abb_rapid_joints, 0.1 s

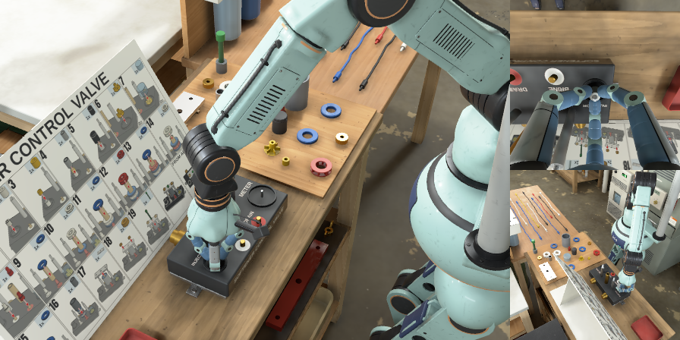R joints -46 39 98 -5 39 -10, 357 381 71, 0 1 -100, 51 86 1, 11, tips 0 -14 146, 11 6 146, -12 7 146. Torso joints 309. Base. Camera -49 1047 1067, 31 -63 -71, -89 -45 1
MoveAbsJ [-45.8,38.9,98.4,-5.4,38.5,-9.6], vmax, fine, tool0;
g_MoveTo 10.7;
Set_thumb [0.0,-13.6,146.1];
Set_index [11.1,6.4,146.3];
Set_middle [-11.8,6.7,146.2];
Set_torso [309.0];
Set_base [0.0,0.0,0.0];

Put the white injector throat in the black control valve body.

MoveAbsJ [-45.8,38.5,98.4,-5.4,38.9,-9.6], vmax, fine, tool0;
g_MoveTo 12.6;
Set_thumb [0.0,-15.6,146.1];
Set_index [13.1,7.9,146.4];
Set_middle [-13.9,8.2,146.2];
